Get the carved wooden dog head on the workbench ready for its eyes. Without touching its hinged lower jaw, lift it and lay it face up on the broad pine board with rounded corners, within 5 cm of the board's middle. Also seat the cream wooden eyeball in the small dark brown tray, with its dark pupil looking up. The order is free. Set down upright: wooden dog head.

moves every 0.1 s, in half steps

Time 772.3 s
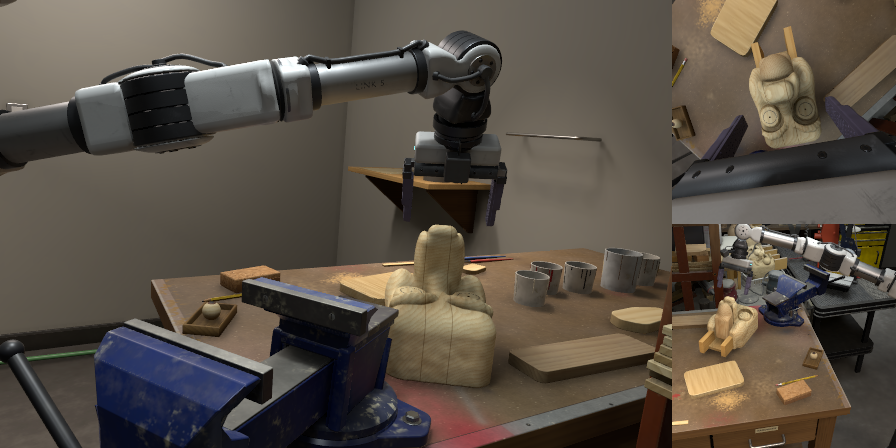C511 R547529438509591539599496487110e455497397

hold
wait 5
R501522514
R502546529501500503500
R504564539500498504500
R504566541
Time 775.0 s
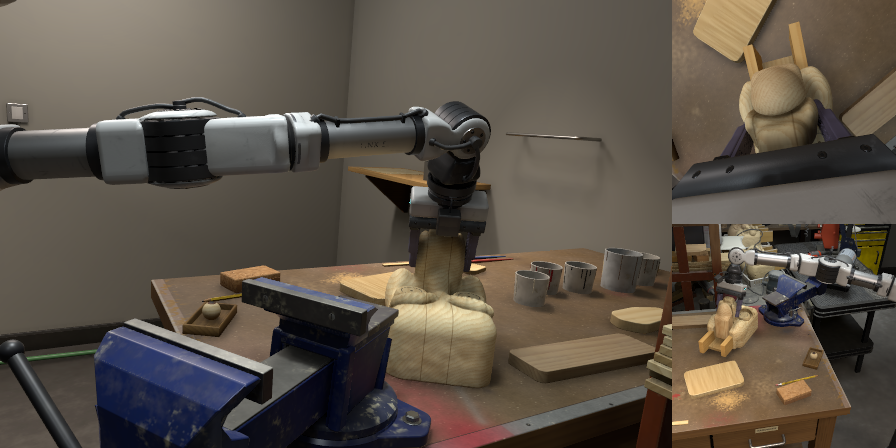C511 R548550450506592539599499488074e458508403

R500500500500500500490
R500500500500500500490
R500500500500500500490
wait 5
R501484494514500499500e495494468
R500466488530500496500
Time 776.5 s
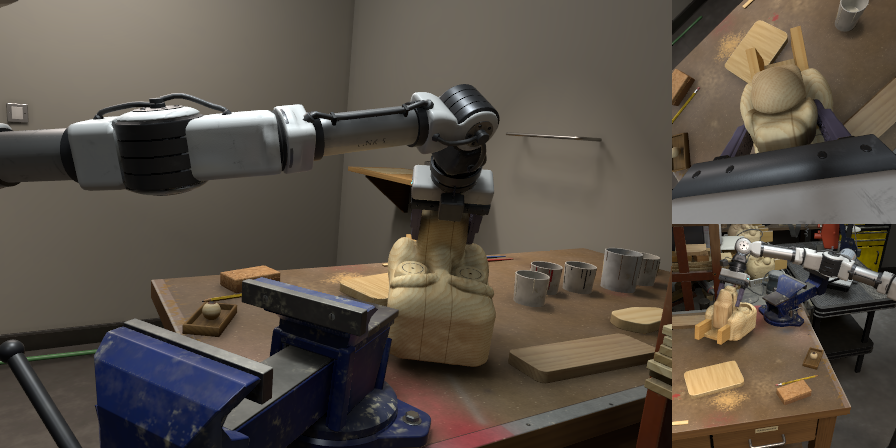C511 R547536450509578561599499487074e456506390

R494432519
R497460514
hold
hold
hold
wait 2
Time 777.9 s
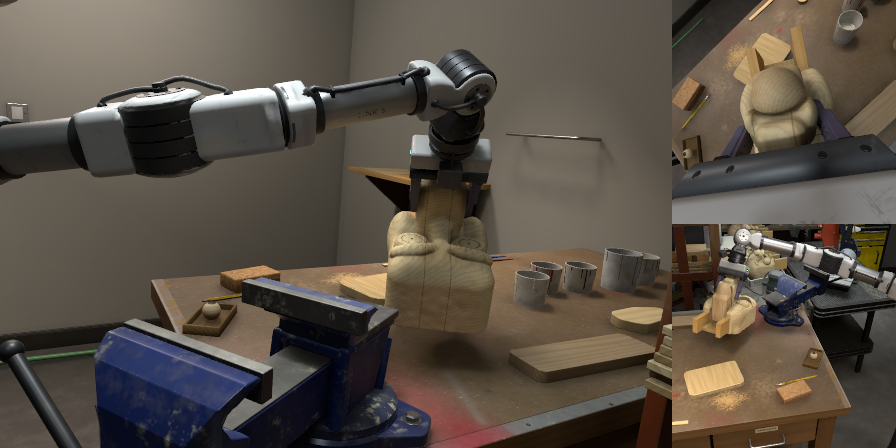C511 R547528453509579561599499487074e456503394

Re504528509
hold
Re503520511
Re505524519
Re504524521
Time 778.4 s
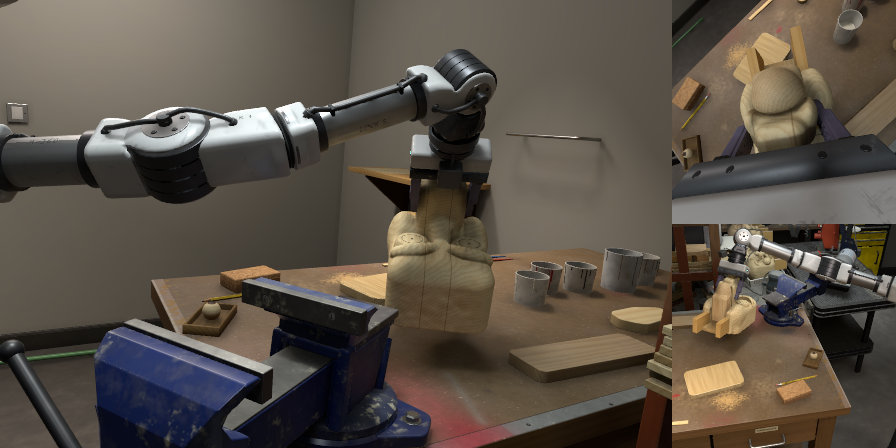C511 R547528453509579561599499487074e457509397

Re504518518
R496492500e504522518
Re502520522
Re503512523
Re501512526
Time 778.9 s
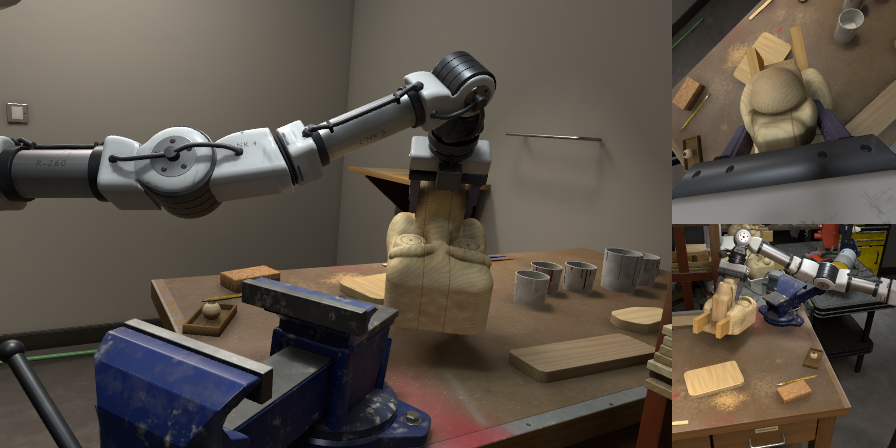C511 R547528453509579561599499487074e458515403

Re500502528
Re501508531
hold
Re501502531
R498490499e498502529
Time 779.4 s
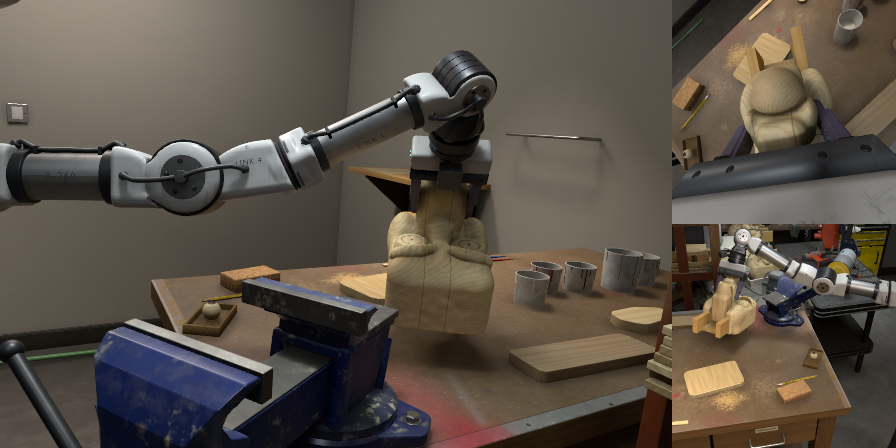C511 R547528453509579561599499487074e458517409

Re499494531
Re498498529
R497492501500498500500e500494528
Re496484523
Re496486523
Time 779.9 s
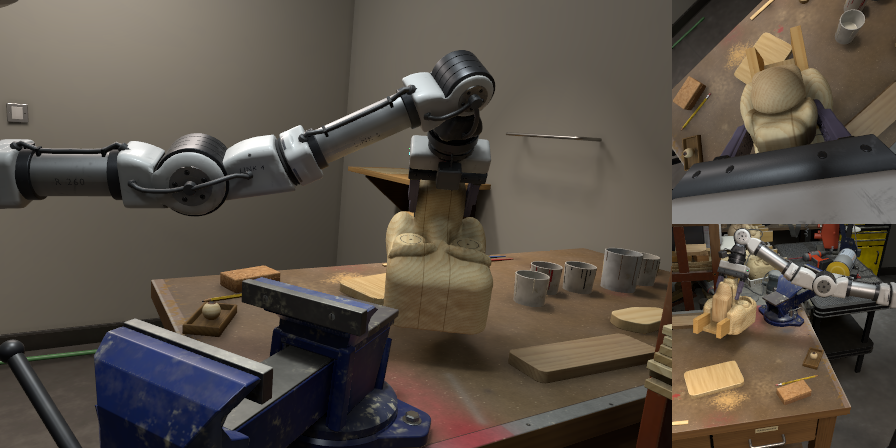C511 R547528453509579561599499487074e458517416

Re495484525
Re495484525
R495490504500502500500e493490528
R489490533500512500500e488526558
R484488562500524500500
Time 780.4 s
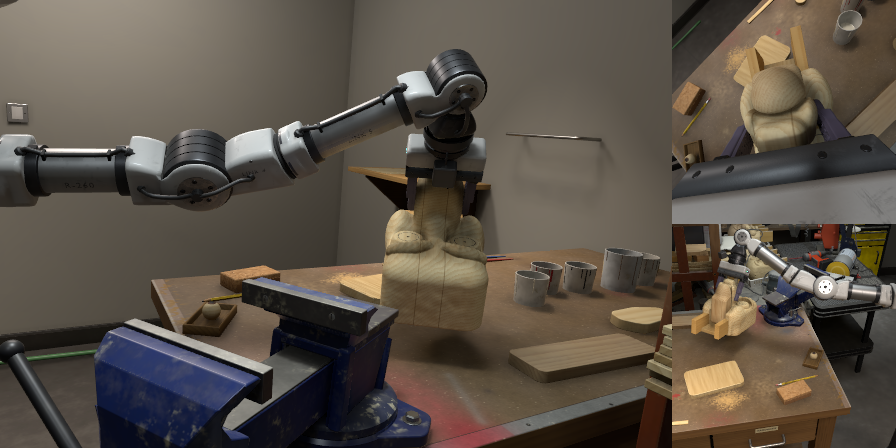C511 R546527457512579560598499482074e457516425

R476488588502534501500
R472486595500538500500
R471488596500538500500
R472486595501538498500
R472488595501538498500
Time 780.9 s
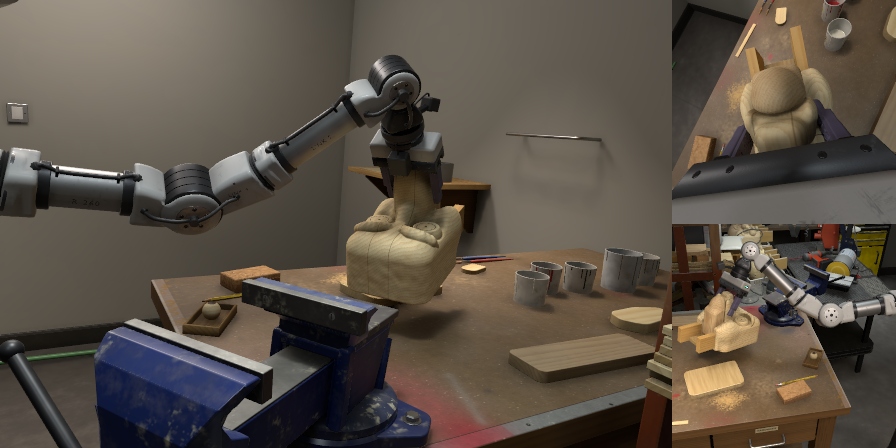C511 R541526478530578554588500452074e447530448

R471486596500536500500
R471486594499536502500
R473488590500536500500
R474502579498534499500
R478518563498526499500
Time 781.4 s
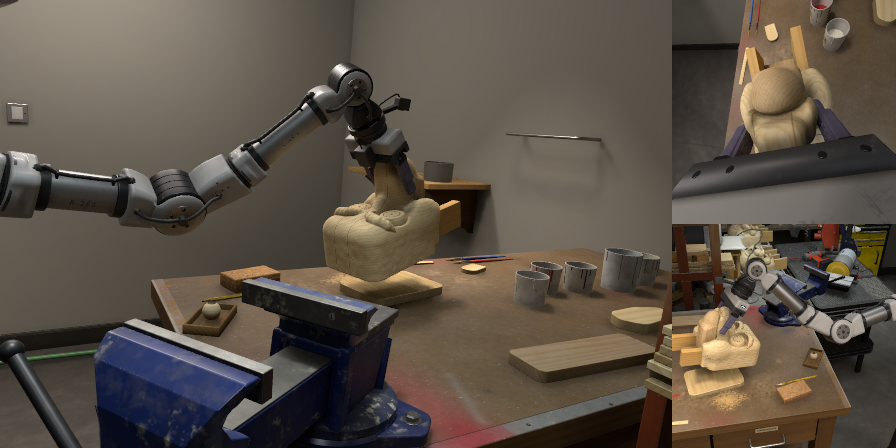C511 R534527504547579540565500424074e436535464

R488538537500514500500
R498552515499504502500
R506548506493500508500
R509534508488500514500
R514520512487500515500
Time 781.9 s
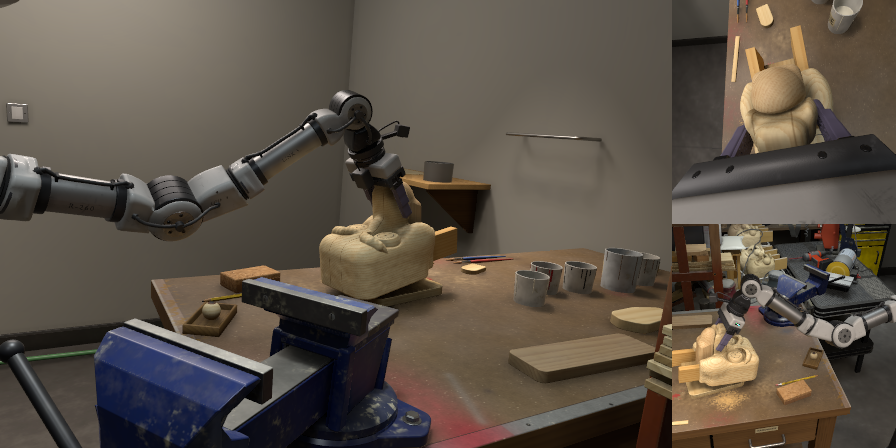C511 R535539509543583534562500422074e435538465

R516520512488500516500
R516520512488500516500
R513516510488500516500
R506506506
R500494500496500503500
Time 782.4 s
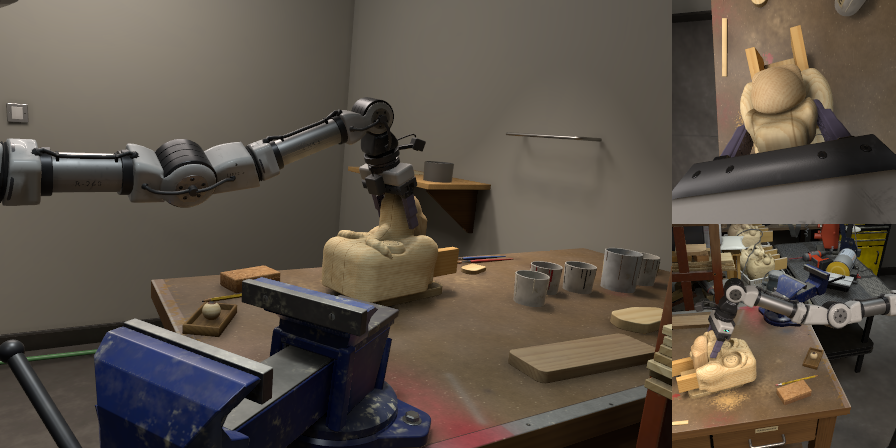C511 R539545512534590527562500422074e441522460

R497494498
hold
R497498498499500502524
hold
hold
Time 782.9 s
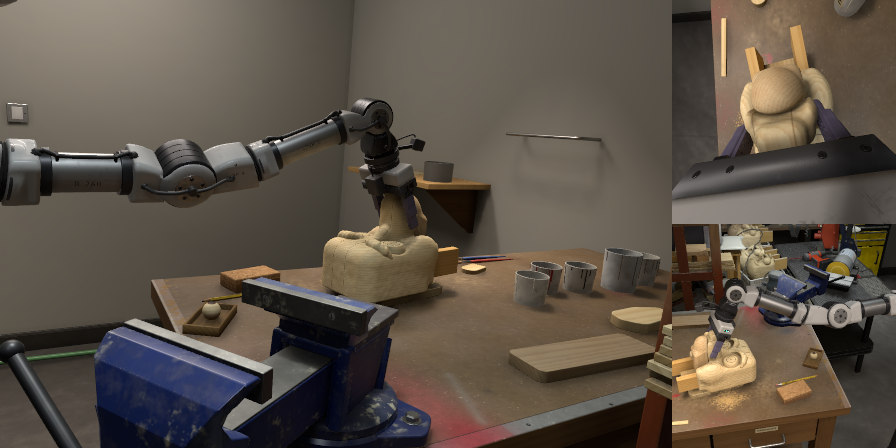C511 R539545512534590527562500421074e441522460

hold
R498502499
hold
R498500499499500502512
R489474491
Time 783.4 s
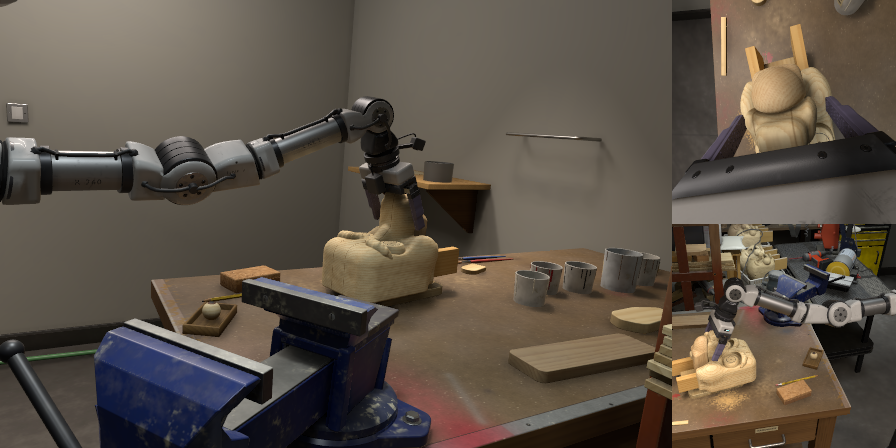C511 R538544512533591526562500421110e442521460

R478444483
R468420475
R459414470
R444420464e472512530
R433434460500500500500e461516545
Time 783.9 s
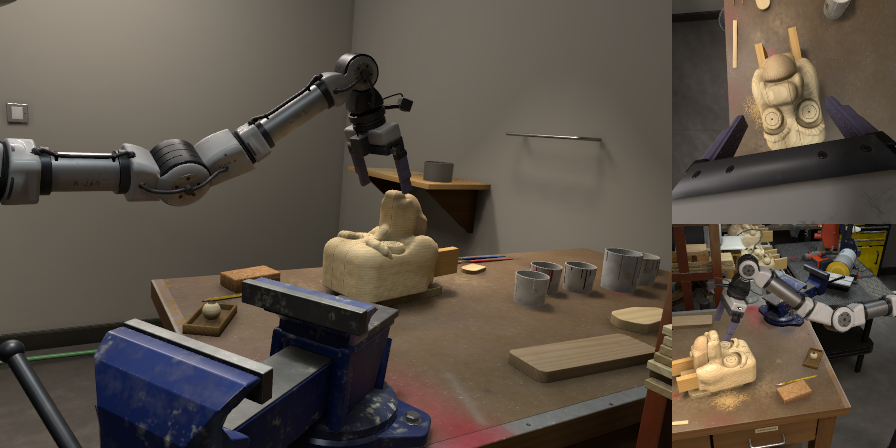C511 R528525504534590527562500421110e438522464

R437454465e459514544
R454470472e467502534
R475486484e483498518
Re491496509
hold
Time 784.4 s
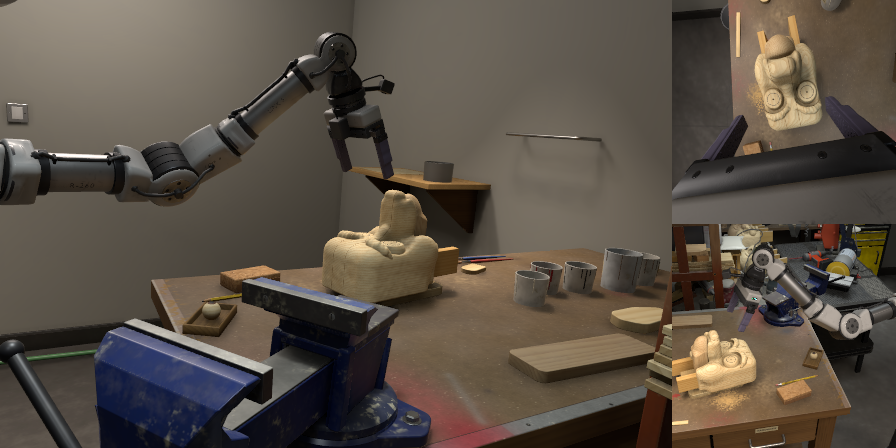C511 R519519499534590527562500421110e431524472

R500500500
hold
hold
hold
hold
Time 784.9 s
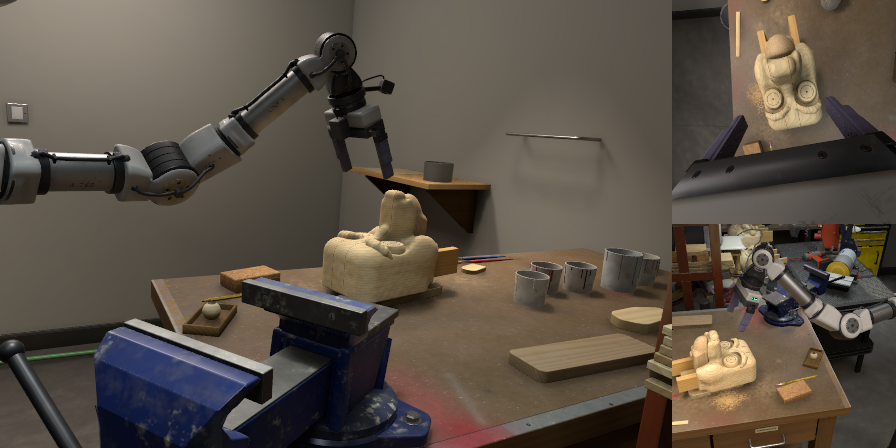C511 R519519499534590526562500421110e431524472

hold
hold
hold
hold
hold
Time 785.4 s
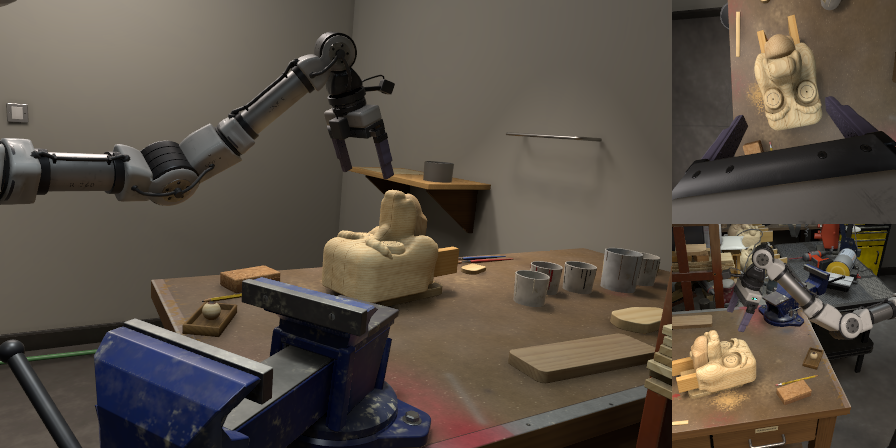C511 R519519499534590526562500421110e431524472

done
